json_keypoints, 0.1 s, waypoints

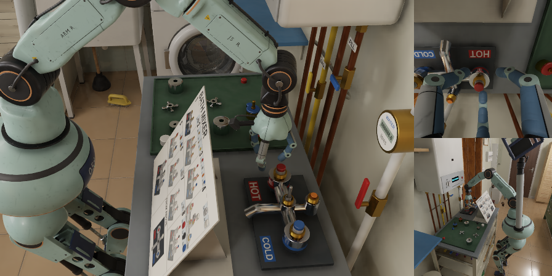R 544 -108 131, 0 0 -100, 49 87 0, 55, tips 0 -35 146, 31 18 147, -31 18 146. Base. Camera 349 -807 827, 4 75 -66, 100 -6 0
{"arm": {"points": [544.1, -107.2, 250.9, 525.5, -140.3, 131.1, 562.1, -75.0, 130.7], "thumb": [0.0, -35.4, 146.4], "index": [30.5, 17.7, 146.9], "middle": [-30.9, 17.8, 146.5]}, "base": [0.0, 0.0, 0.000]}

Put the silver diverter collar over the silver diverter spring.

{"arm": {"points": [509.9, 33.8, 217.2, 490.1, 1.1, 97.3, 527.2, 67.2, 97.1], "thumb": [0.0, -36.0, 146.9], "index": [31.4, 18.1, 146.8], "middle": [-31.4, 17.9, 146.4]}, "base": [-0.6, 0.2, 0.000]}
